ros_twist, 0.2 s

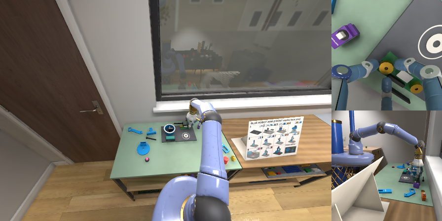R 673 -128 855, 0 0 -100, -15 99 0, 30, tips 0 -23 147, 20 12 147, -20 11 146. Base. Camera 24 145 1623, 74 -6 -66, -8 -100 0

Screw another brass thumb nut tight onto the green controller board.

twist: {linear: {x: 0.001, y: -0.001, z: 0.000}, angular: {x: -0.01, y: 0.00, z: 1.90}}
gripper: {position: 0.031}
thumb: {thumb_x: 0.000, thumb_y: 0.000, thumb_z: 0.000}
index: {index_x: 0.000, index_y: 0.000, index_z: 0.000}
middle: {middle_x: 0.000, middle_y: 0.000, middle_z: 0.000}
cmd_vel: {linear: {x: 0.000, y: 0.000}, angular: {z: 0.00}}
